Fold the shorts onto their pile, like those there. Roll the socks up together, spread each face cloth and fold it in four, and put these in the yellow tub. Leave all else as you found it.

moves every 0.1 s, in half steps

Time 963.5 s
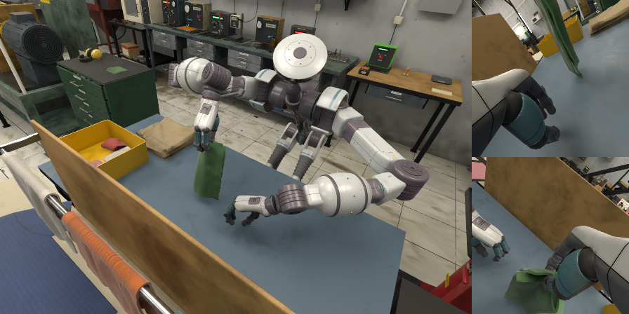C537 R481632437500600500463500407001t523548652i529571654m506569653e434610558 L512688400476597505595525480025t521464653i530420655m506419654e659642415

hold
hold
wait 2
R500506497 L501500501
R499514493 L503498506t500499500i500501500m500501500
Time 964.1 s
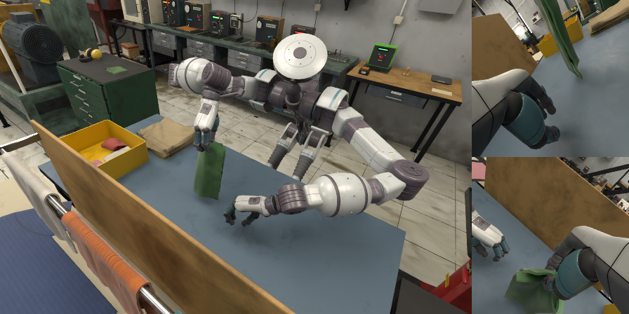C537 R481632437500600500463500407001t523548652i529571654m506569653e434610558 L512687400476597505595525480025t521464653i530420655m506419654e659642415

R494522486e500504497 L504498507
R491526480 L504498507i500501500m500501500
R488526475 L506500508
R488526469 L504498510
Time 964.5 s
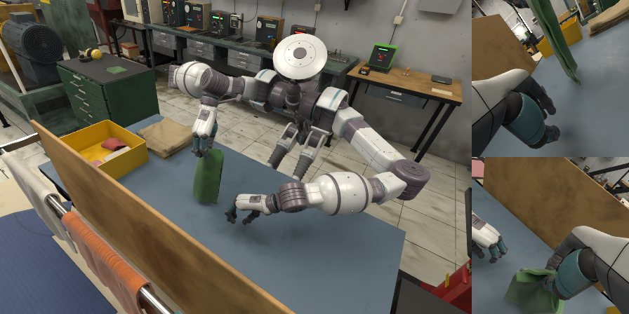C537 R480636434500600500463500407001t523548652i529571654m506569653e434612556 L513687401476597505595525480023t521464653i530421655m506420654e660642415

R486524461 L504498510
R483520455 L503498508
R480518449 L503498508t501496499i500503499m500501499
R480516446e512502467 L501498510t500499500i500501500m500501500
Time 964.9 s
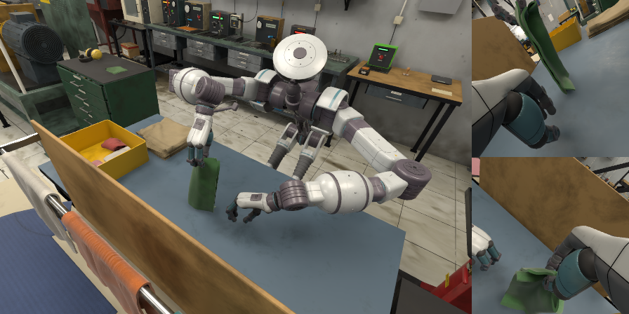C537 R477641426500600500463500407001t523548652i529571654m506569653e436615551 L514687403476597505595525480023t521463653i530421655m506420654e661641415

R478518445 L501498510t500498500i500501500
R478518445 L503498508t500501500
R480528446497500503500 L504500510t500499500i500501500
R478532445494500503500 L503498511m500501500
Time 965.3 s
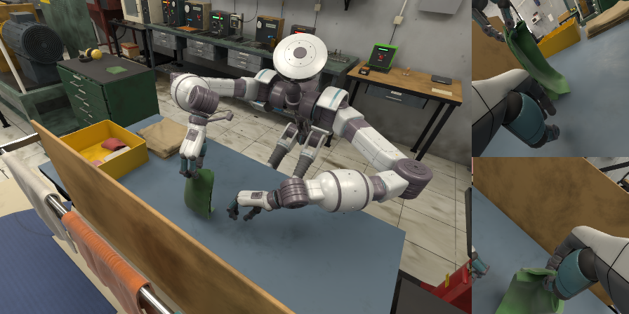C537 R472645413500600500463500407001t523548652i529571654m506569653e439616543 L515687405476597505595525480020t521462653i530422654m506421654e662641415

R480536446492500503500 L503498511t500497500i500501500
R478538448492500503500e508520477 L504498510500500503500t500500501i500500501
R480538449490500504500 L504498510t500501500i500499500
R481540451 L504498510t500501500i500501500m500501500
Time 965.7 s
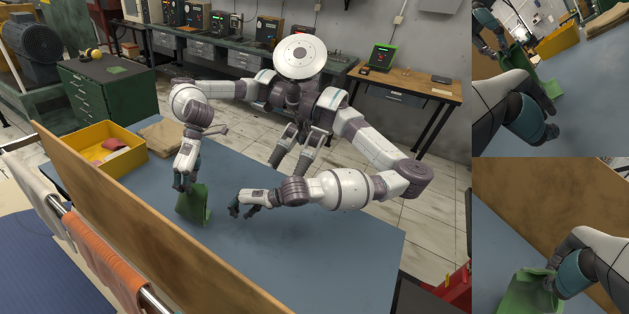C537 R468653402498600496463495407001t523549652i529571654m506569653e441621538 L515686407475597505595526480018t521461653i530423655m506422654e664641416

R481540453494500503500 L501498510501500501500i500501500
R481542453494500503500 L501500510
R480546455494500503500 L503500508501500501500
R483546458494500503500e511522477 L501498507500500503500
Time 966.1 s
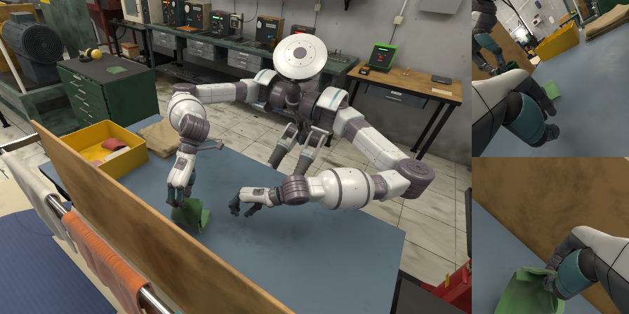C537 R464661393497600493463492407001t523549652i529571654m506569653e443626532 L516686409474596506594527481018t521461653i530423655m506423654e665641416

R484546459e513520479 L501498507e504494501
R486544463496500501500e513520476 L500500508i500501500
R487542465e513522479 L499498507t500499500m500501500
R487542470 L499500507
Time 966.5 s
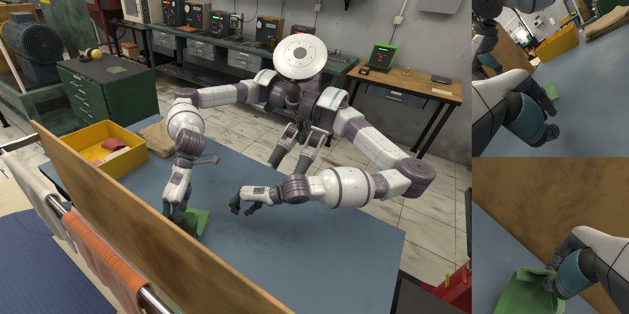C537 R461670385496600491464490407001t523549652i529571654m506569653e446630527 L516686411473596506594528481017t521461653i530424655m506423654e666641416

R488540472 L499498504
R490538473500500500500 L499500504t500499500
R490536476 L499500504
R491536477501500499500
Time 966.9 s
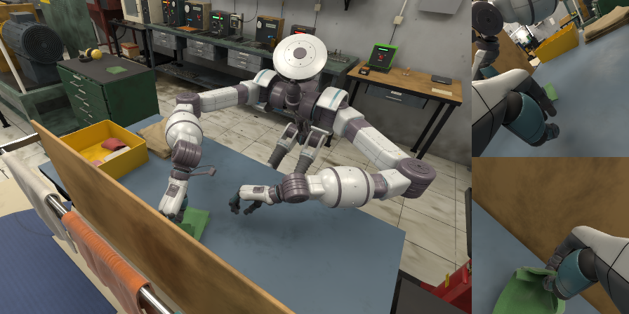C537 R459677380496600491464490407001t523549652i529571654m506569653e449634523 L515686411473596506594528481015t522460653i530424655m506424654e666641416

R493532482 L500500503
R494524486503500500500 L500500503
R497518492 L500500503
R500512494
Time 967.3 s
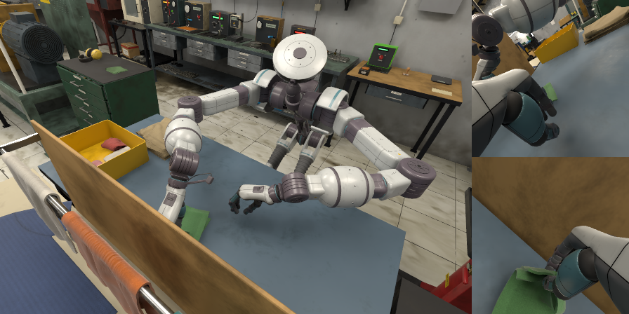C537 R458683377497600493463493407001t523549652i529571654m506569653e451637520 L515686412473596506594528481015t522460653i530424655m506424654e666641416

R500506497500500500500 L499500501
hold
hold
hold
L493502496501500501500m500501500
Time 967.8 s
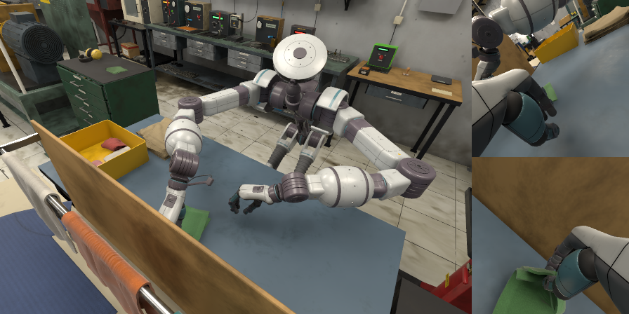C537 R458684376497600493463493407001t523549652i529571654m506569653e452638520 L515686412473596506594528481015t522460653i530424655m506424654e666641416

L484504493500500503500
L472506489501500504500
L463508486501500507500
L457508483501500507500
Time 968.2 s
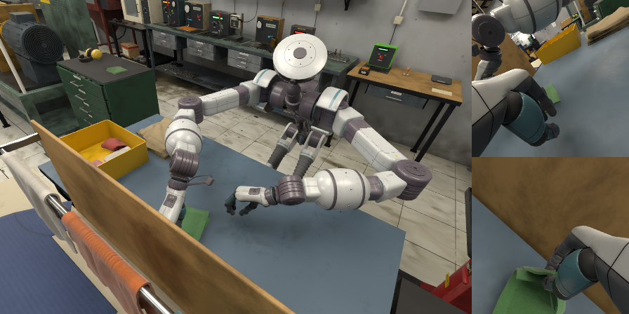C537 R458684376497600493463493407001t523549652i529571654m506569653e452638520 L510687410470595507593530481015t522460653i530424655m506425654e661643415

L455510483501500507500e463510492
L453508482501500507500
L453510482500500508500i500501500
L455512481500498508500t500499500
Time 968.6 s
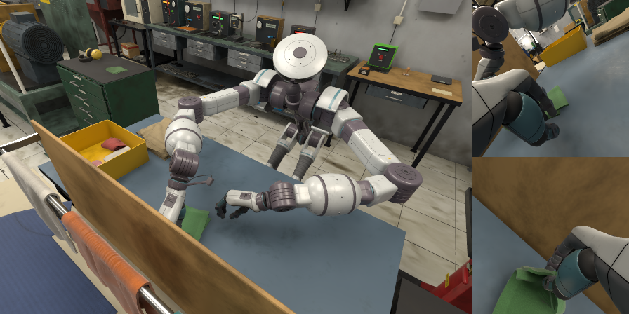C537 R458684376497600493463493407001t523549652i529571654m506569653e452637520 L501688407466594508592535481015t522460653i530425655m506425654e654646414

L455510483500498508500
L459508485501500507500
L465506488500500506500
L474504489500500506500
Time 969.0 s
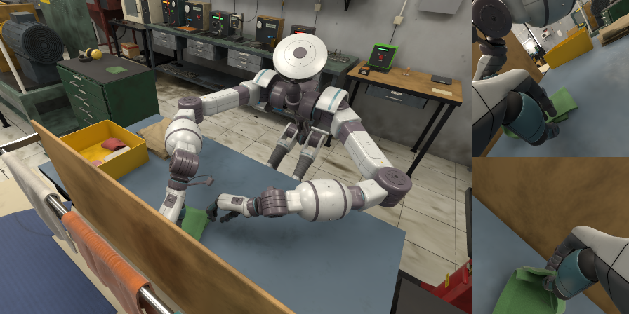C537 R457684376497600493463493407001t523549652i529571654m506569653e452637520 L492690404462592509590539481013t522459653i530425655m506425654e646650413

L483504494
L493502496e496496499
R500500500 Le499492499
L500498500
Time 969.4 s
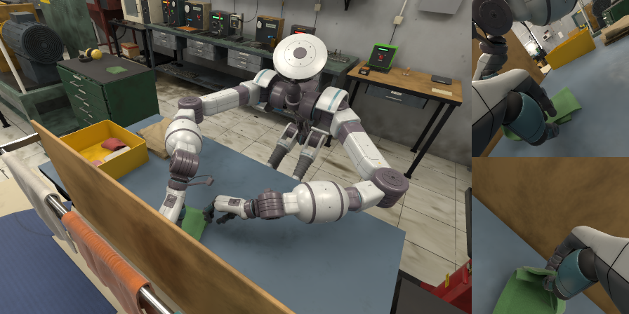C537 R458684376497600493463493407001t523549652i529571654m506569653e452637520 L490690403460591509589541481013t522459653i530425655m506425654e645650413

hold
hold
L493502504
L487502510
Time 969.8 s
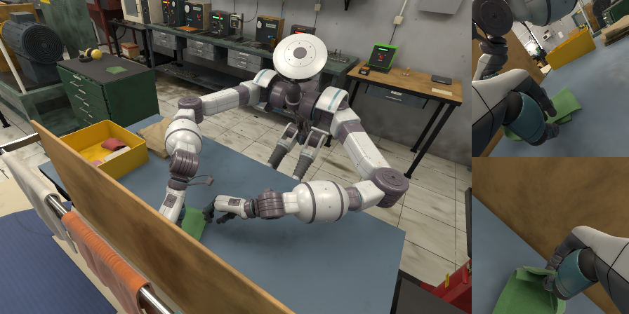C537 R458684376497600493463493407001t523549652i529571654m506569653e452637520 L490690403460591509589541481013t522459653i530425655m506425654e644651413

L479504516500500503500
L473506519
L472508520501500504500
L473508519
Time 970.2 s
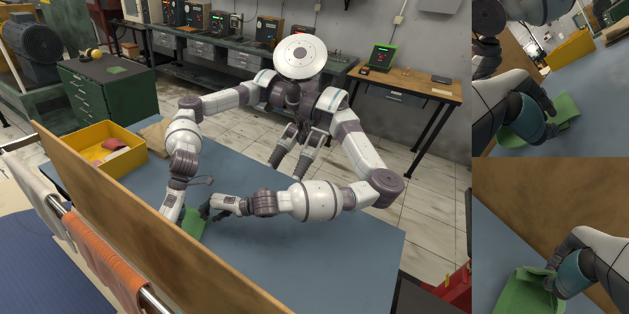C537 R457684376497600493463493407001t523549652i529571654m506569653e452637520 L485691406459591509589542481013t522459653i530425655m506425654e641652412

L476510516500498503500
L479512513
L485512510500500503500e492502500
L490512507
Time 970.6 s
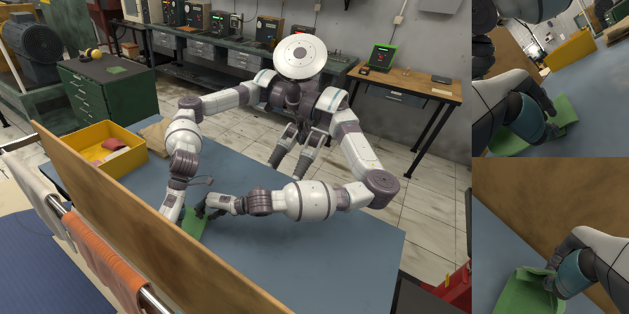C537 R457684376497600493463493407001t523549652i529571654m506569653e452637520 L480694409457590509588544482013t522459653i530425655m506425654e638653412

L493514504
L496516504
L497516503
L499514501
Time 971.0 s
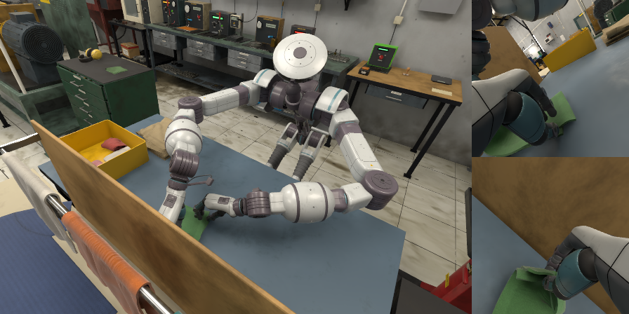C537 R457684376497600493463493407001t523549652i529571654m506569653e452637520 L479696410457590509588544482013t522459653i530425655m506425654e637654413

L497512500
L499510501
L500510503t500503501
L503508506t500504501
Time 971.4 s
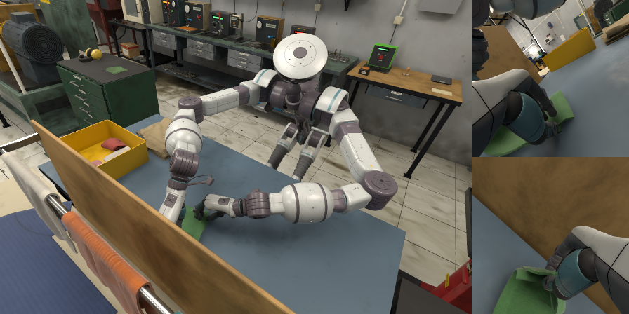C537 R458684377497600493463493407001t523549652i529571654m506569653e452637520 L479697410457590509588544482010t521455652i530425655m506425654e637655413

L503508511t500505501
L504508516t500507502
L506506517
L506506517t501509502
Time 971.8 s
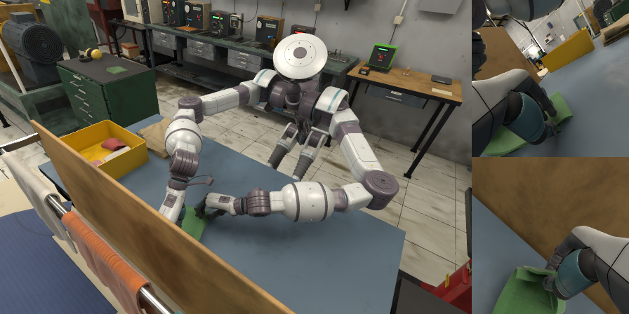C537 R458684377497600493463493407001t523549652i529571654m506569653e452637520 L480697413456590509588544482010t520455652i530425655m506425654e638654413

L507508518
L507508518t502509502
L509508517t502509502e511492500
L507508518e507486499
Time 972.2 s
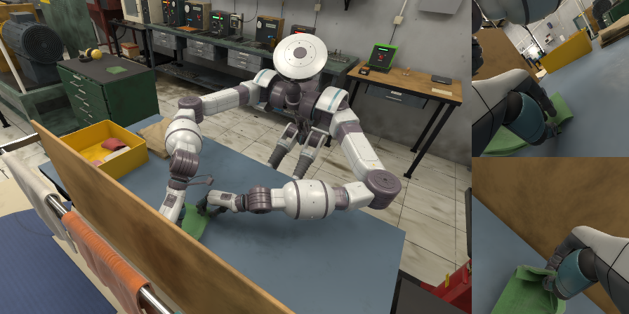C537 R458684377497600493463493407001t523549652i529571654m506569653e452637520 L481697416456590509588544482011t520457652i530425655m506425654e640653413

L509508520t502509502e508492500
L509508520t502510502
L509510520
L507510518t503509502
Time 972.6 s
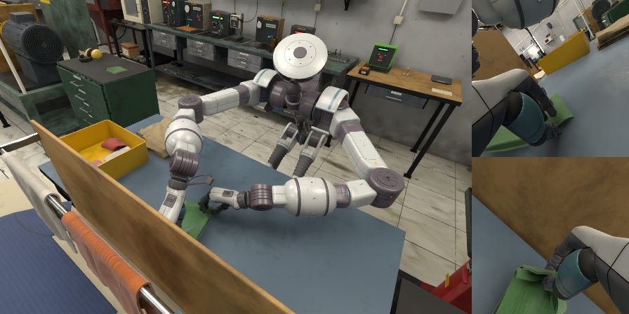C537 R458684377497600493463493407001t523549652i529571654m506569653e452637520 L483697420456590509588545482013t521458653i530425655m506425654e641651412

L507510518
L507510518
L506510517
L506510514t502509503
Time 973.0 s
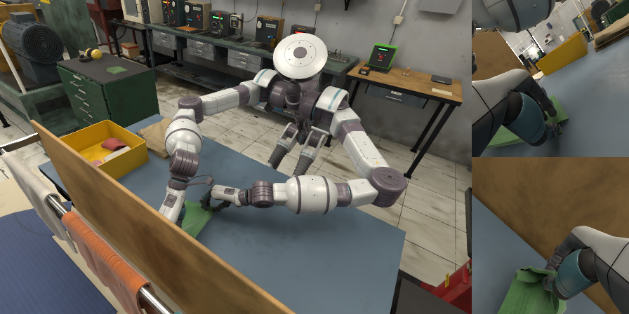C537 R458684377497600493463493407001t523549652i529571654m506569653e452637520 L484697423456590509588544482013t521459653i530425655m506425654e643650412

L504510513
hold
L501512504
hold
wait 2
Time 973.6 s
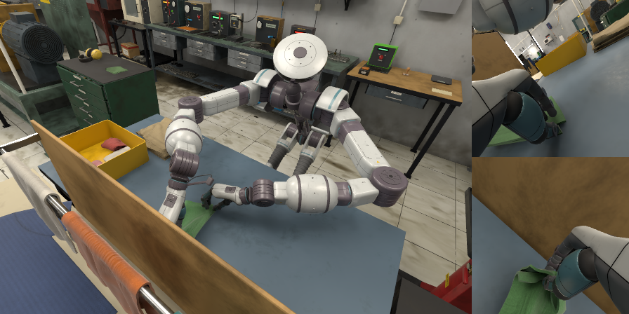C537 R458684377497600493463493407001t523549652i529571654m506569653e452637520 L485697425456590509588544482013t521458654i530425655m506425654e643649412

L500512503500500494500t503510501
R499500501 L497512503500500489500e484476496
R500500503 L494510503497500483500
R500500503 L496510501496500479500t503510502
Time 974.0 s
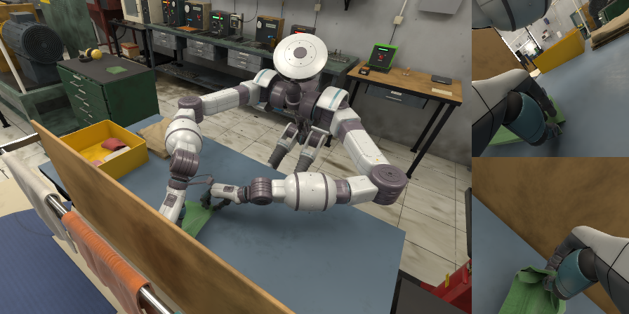C537 R458684377497600493463493407001t523549652i529571654m506569653e451637520 L485697425462592508590539481013t522459653i530425655m506425654e640645412

R503500503 L496512501496500476500
R501500504 L496512501496500473500t502510502
L494510500497500475500
R500500503 L496510501497498477500
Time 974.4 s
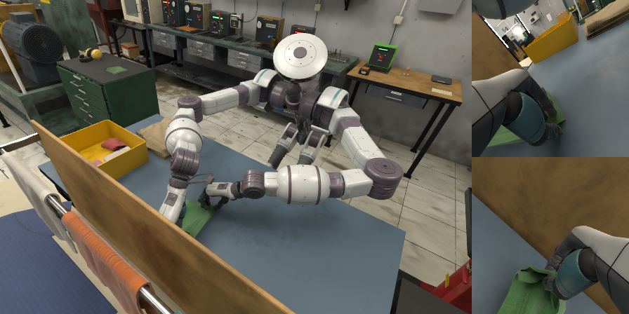C537 R458684378497600493463492407001t523549652i529571654m506569653e451637521 L484697425478597505595523480015t522460653i530425655m506425654e633638411

L497510500497498483500t501508502
R501498501 L500510500497500489500
R501492504 Lt500506502
R503486508501498499500e494484506 Lt500506501
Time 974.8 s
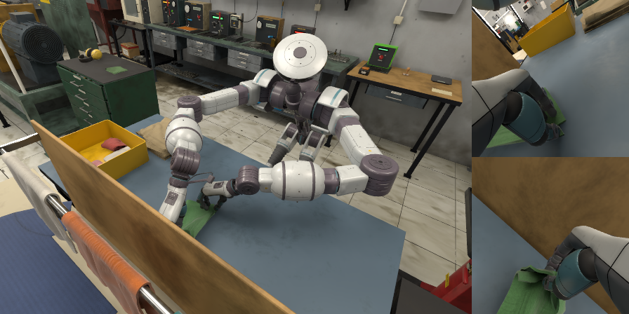C537 R458683378497600493463493407001t523549652i529571654m506569653e450637521 L484698425486599503597515480016t523461654i530426655m506425654e629635411

R503476514504496499500 Lt500505501e497494500
R504470518504496499500
R506466523504496499500 Lt499505501
R507472527506496497500 Lt499504501
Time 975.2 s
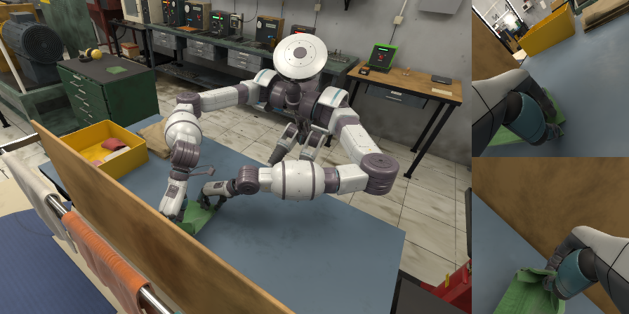C537 R459678382498600495465495406001t523549652i529571654m506569653e449633524 L484698425486599503597515480015t522461654i530426655m506425654e628633411

R509478528506496497500 Lm500499501
R509484528506496497500 Lt499503500i501499499
R506490528507496499500
R509496528508496497500 Lt499503500
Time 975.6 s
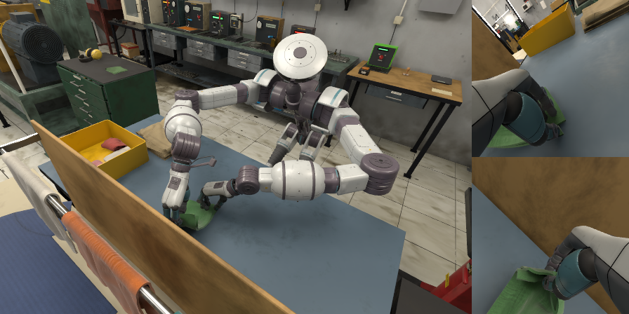C537 R461674388499600498468498405001t523549652i529571654m506569653e446631527 L484698425486599503597515480015t522461654i530425654m506425655e629633411

R509500528508496497500 Lt499502500
R510502530507496499500 Lt500498499i499500500m500501499
R509504531506496497500 Lt500493498i499502499m500502499
R510506532507494496500e487494521 Lt500490498i499504499m500503499
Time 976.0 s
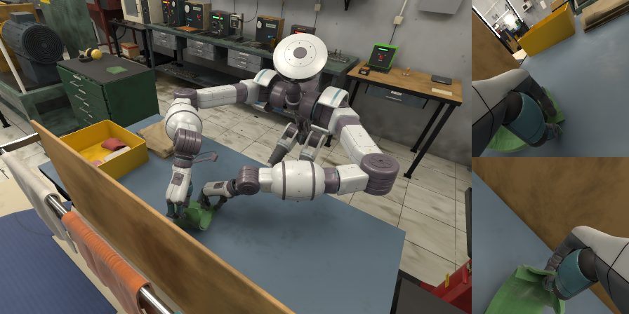C537 R463674394500600503470503405001t523548652i529571654m506569653e444631531 L484698425486599503597515480014t522459653i530425654m506426654e629633411

R507508530508496497500 Lt501488497i500506498m500504499
R507504524507496499500 Li500505499
R506506517 Lt500494498
R503506511 Lt500497500i500502500
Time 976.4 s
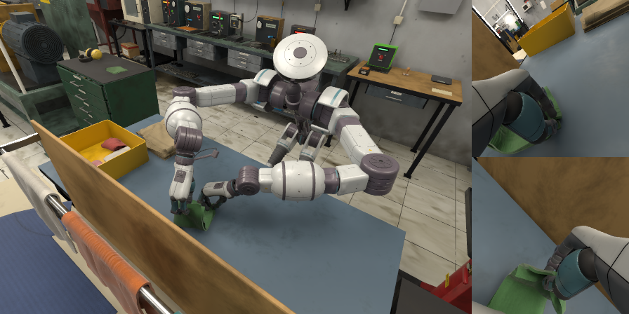C537 R465675400502600507473507404001t523548652i529571654m506569653e442630534 L484698425486599503597515480003t523451651i530429653m506428653e629634411

R500504506 Lt500499500i500501500m500501500
R500502503501500499500 Lt499501500i500499500
R500500500 Lt499502500
Lt499502501i500499501
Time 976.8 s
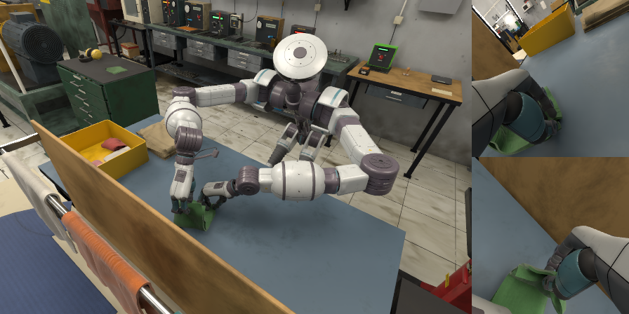C537 R465675401502600508473508404001t523548652i529571654m506569653e442631534 L484698425485599503597515480005t522453652i530428653m506428653e629634411

Lt499502501i500499501m500500501
Lt499502501i500499501
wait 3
R501506507503498500500
R503512517 Lt500502501
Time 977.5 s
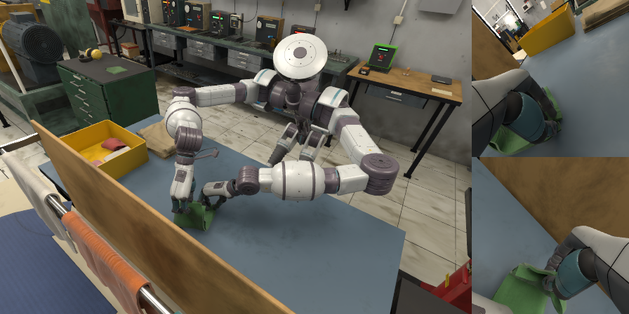C537 R465676402502600509474509404001t524548652i529571654m506569653e442631534 L484698425485599503597515480006t522454652i530427654m506428654e629634411

R506516523503496500500 L503502497i500499500
R504514521 L510498496500500503500
R504510518499496499500 L527484487501500507500t500503500
R504508516494496500500t501525490 L542472480503500511500t500503500m500499500
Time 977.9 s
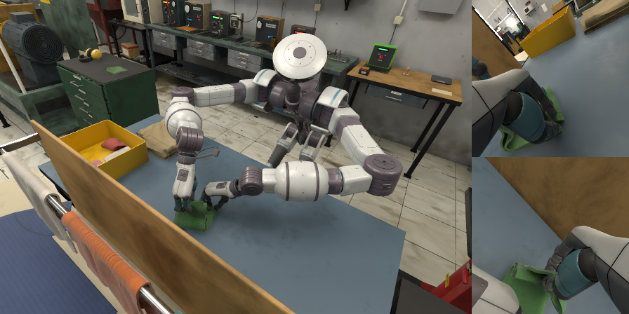C537 R466678406502600508476509403001t524548652i529571654m506569653e440632538 L487696424483598504596518480009t521456653i530426654m506428655e632634411

R503508517493496501500 L549468473503500511500t500504500i500498500m500497500
R504510521492498503500 L545476471
R506516525489498503500i500482493m500493497 L541482467501500504500t500503500i500497500m500497500e548504505
R504520530486496503500 L539484466m500498500e545502505
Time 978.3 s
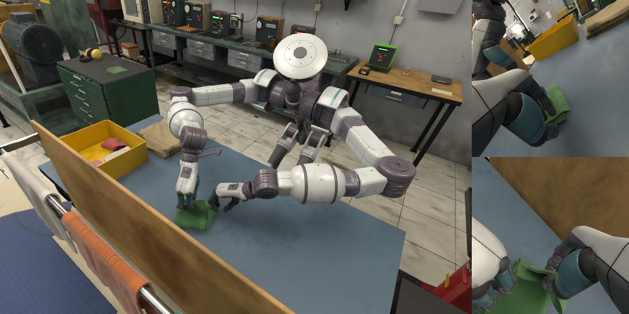C537 R467681410500600501478501403001t524549652i529571654m506569653e437635544 L496691418477597504595523480016t521460653i530424654m506424654e644636412

R505520532483496503500 L541486464503500503500t500502500m500498500e540504505
R507522535480496503500 L541488464501500501500t500502500i500498500m500498500
R509524537480498503500e478524562 L535490462m500498500
R509526540479498504500i500481493e479526564 L531492463500500500500t500502500i500498500m500498500
